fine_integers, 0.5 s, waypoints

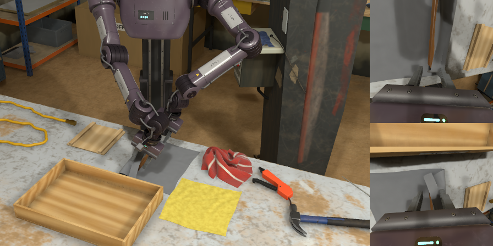R 530 -42 61, -15 -34 -93, -35 -86 38, 44. L 353 31 60, -15 -35 -92, -36 -85 38, 44. Base. Camera 1945 68 1114, -85 3 -53, 2 100 3
52977,-4246,6052,27101,-5413,-1145,4359,35308,3108,6045,27019,-5510,-1155,4387,0,0,0

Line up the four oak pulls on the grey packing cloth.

52215,-4628,8513,28269,-5580,-759,7759,35301,3500,8904,27018,-5511,-1155,4387,4,6,-4
